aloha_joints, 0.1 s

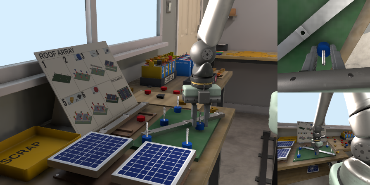R joints 75 25 8 138 -11 18 -83, 163 -311 858, 0 0 -100, -42 91 1, 25. Torso joints 533. Base. Camera 1061 -124 1197, -88 -39 -26, -41 91 -1
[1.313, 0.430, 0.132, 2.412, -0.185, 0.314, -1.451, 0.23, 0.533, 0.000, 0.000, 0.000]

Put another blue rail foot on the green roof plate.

[1.305, 0.447, 0.123, 2.412, -0.192, 0.294, -1.443, 0.14, 0.533, 0.000, 0.000, 0.000]
